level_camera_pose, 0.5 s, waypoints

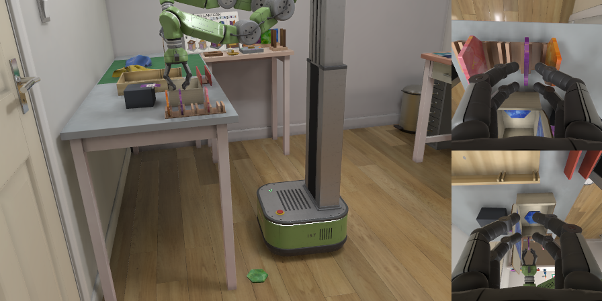R -283 216 2018, 6 91 -40, 99 0 15, 18, tips 18 -17 147, 18 17 147, -18 17 147, -18 -17 147. L -208 343 1562, 0 100 0, -99 0 -15, 23, tips 18 19 146, 18 -20 147, -18 -20 147, -18 20 147. Base. Camera 1357, -2 38 93, 100 6 0
R429554755506591460599500515018t500500500i500500500m500500500r500500500 L448586641500600500401500485023t500500500i500500500m500500500r500500500 B500500500

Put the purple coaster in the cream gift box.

R429554754506591460599500515018m500499499 L448591641500600500401500485005t500491500i500509500m500509500r500489500
